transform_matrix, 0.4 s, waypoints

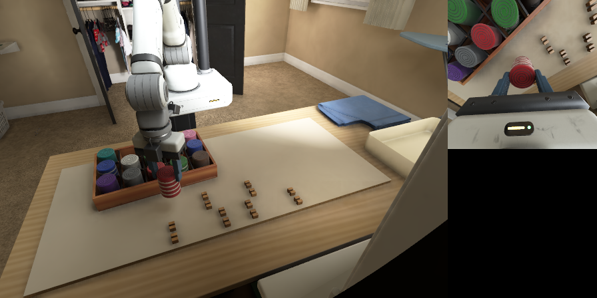R 632 -172 143, 0 1 -100, 56 83 1, 53. Base. Camera 1115 -190 559, -76 27 -59, 36 93 -2
matrix: -0.829 0.559 0.000 0.632 0.559 0.829 0.009 -0.172 0.005 0.007 -1.000 0.143; gripper: 0.053
base: 0.000 0.000 0.000

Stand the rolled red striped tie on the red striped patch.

matrix: -0.830 0.558 -0.004 0.551 0.558 0.830 0.010 -0.205 0.009 0.007 -1.000 0.181; gripper: 0.044
